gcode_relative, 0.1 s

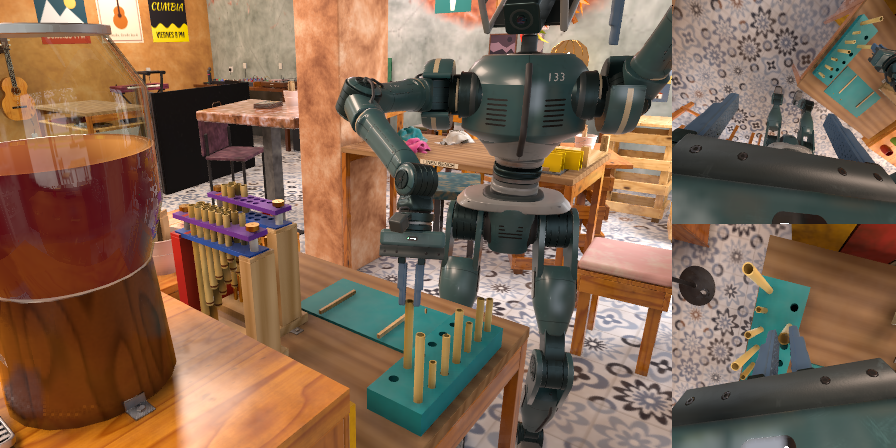R 632 -187 187, 35 3 -94, 7 -100 0, 14. L 492 162 612, 0 0 -100, 0 -100 0, 110. Base. Camera 1423 -69 615, -90 -28 -34, -29 96 -2

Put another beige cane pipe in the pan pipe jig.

T1 G91 G1 X0.0 Y0.1 Z5.1 A0.0 B0.0 C0.0 S10.6
